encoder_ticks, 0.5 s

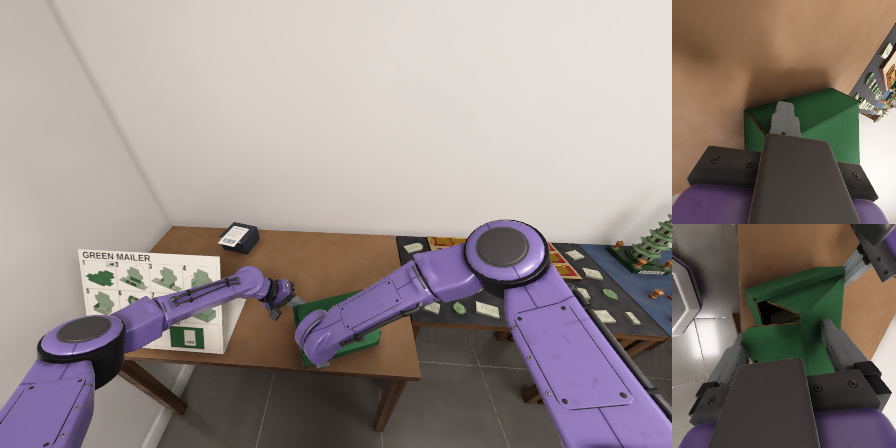R joints 105 6 53 108 -99 -63 29, 449 31 120, 42 8 -91, 89 19 43, 94. L joints 75 31 72 66 -36 -43 30, 598 86 54, 13 -63 -76, 15 -75 64, 0. Torso joints 838. Base. Camera 135 -4 766, 78 -4 -63, -5 -100 0
3246,2114,2646,3272,922,1336,2381,94,2899,2401,2866,2796,1634,1554,2387,0,838,0,0,2048

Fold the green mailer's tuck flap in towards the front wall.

3181,2095,2677,3078,1090,1353,2141,94,2900,2404,2863,2807,1631,1558,2388,0,839,0,0,2048
